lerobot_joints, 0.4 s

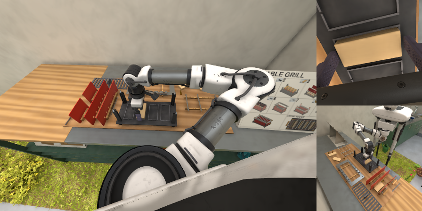R joints 72 105 -87 133 -77 82 -11, 587 -23 61, 0 0 -100, -95 32 0, 107. Torso joints 613. Base. Head -16 53. Camera 242 -21 536, 58 -17 -80, -28 -96 0
{"j1.pos": 71.6, "j2.pos": 105.0, "j3.pos": -87.2, "j4.pos": 133.1, "j5.pos": -77.1, "j6.pos": 81.9, "j7.pos": -10.5, "grip.pos": 97, "t1.pos": 613.0, "forward.pos": 0.0, "left.pos": 0.0, "turn_left.pos": 0.0, "pan.pos": -16.1, "tilt.pos": 52.8}

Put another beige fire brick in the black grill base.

{"j1.pos": 75.9, "j2.pos": 106.9, "j3.pos": -79.6, "j4.pos": 127.3, "j5.pos": -70.5, "j6.pos": 87.7, "j7.pos": -22.2, "grip.pos": 60, "t1.pos": 612.9, "forward.pos": 0.0, "left.pos": 0.0, "turn_left.pos": 0.0, "pan.pos": -15.9, "tilt.pos": 52.7}
